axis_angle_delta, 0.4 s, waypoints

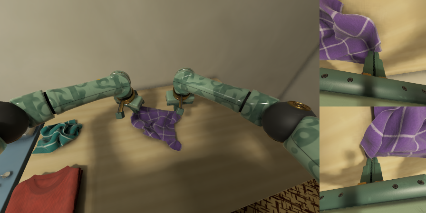R 680 -80 833, 34 4 -94, -11 99 0, 2. L 663 115 833, 35 -11 -93, 40 92 4, 2. Base. Head 0 42. Camera 193 0 1281, 74 0 -67, 0 -100 0

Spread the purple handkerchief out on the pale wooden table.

right position: -0.6 -0.2 4.2; rotation: 0.12 -0.99 -0.02 4.6; gripper: 0.4
left position: -0.7 -0.1 4.2; rotation: 0.09 -1.00 0.01 4.6; gripper: 0.0
base: 0.0 0.0 0.0
